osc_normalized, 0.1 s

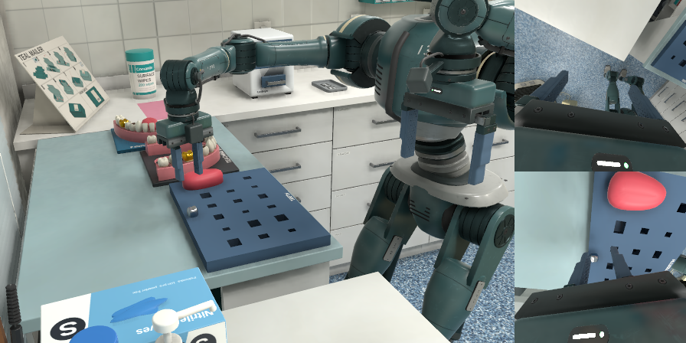R 571 -169 106, 0 0 -100, -99 -17 0, 38. L 391 329 251, 0 0 -100, 0 -100 0, 110. Base. Camera 953 765 530, -47 -79 -40, -85 52 -3

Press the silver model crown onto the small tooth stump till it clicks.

[0.024, 0.058, -0.003, 0.001, 0.003, -0.097, 0.31, 0.000, 0.000, 0.000, 0.000, 0.000, 0.000, -1.00, 0.000, 0.000, 0.000]
